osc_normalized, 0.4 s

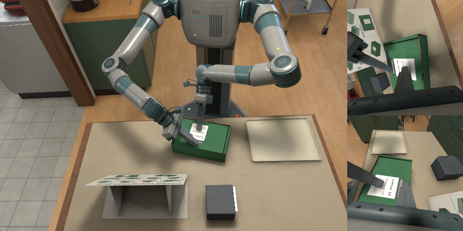R 663 53 103, -1 65 -76, 100 1 -1, 0. L 574 52 99, 59 0 -81, -81 0 -59, 0. Base. Camera 1316 251 1138, -58 -25 -77, -28 96 -10

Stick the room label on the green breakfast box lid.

[0.000, 0.000, 0.000, 0.000, 0.000, 0.000, 0.98, -0.032, 0.001, 0.046, 0.000, 0.000, 0.000, 1.00, 0.002, 0.000, 0.000]
